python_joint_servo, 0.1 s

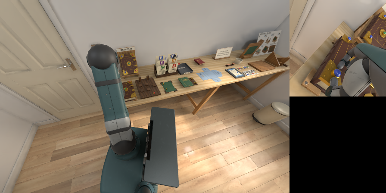R joints 68 30 134 -24 0, 246 -418 56, 2 -4 -100, 37 -93 5, 15, tips 18 25 107, 18 67 108, 6 44 64. Torso joints 679. Base. Head -82 52. Camera -49 98 774, 9 -61 -79, -99 -14 0
arm.servo_j([1.186, 0.517, 2.346, -0.415, 0.002])
arm.gripper.move(0.015)
arm.move_thumb(0.018, 0.025, 0.107)
arm.move_index(0.018, 0.067, 0.108)
arm.move_middle(0.006, 0.044, 0.064)
torso.move(0.679)
base.move(0.000, 0.000, 0.000)
head.move(-1.430, 0.906)

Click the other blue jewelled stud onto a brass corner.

arm.servo_j([1.187, 0.518, 2.346, -0.416, 0.001])
arm.gripper.move(0.018)
arm.move_thumb(0.017, 0.024, 0.106)
arm.move_index(0.017, 0.070, 0.107)
arm.move_middle(0.006, 0.044, 0.070)
head.move(-1.428, 0.906)
